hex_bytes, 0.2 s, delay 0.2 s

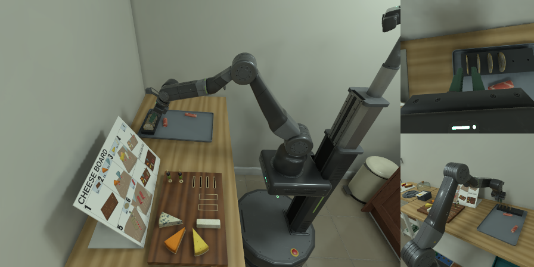R -247 681 954, -52 85 4, 8 0 100, 17. Base. Camera 782, 1 63 77, 100 -2 0

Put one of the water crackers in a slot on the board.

8027FF8E2800800800D86800800800
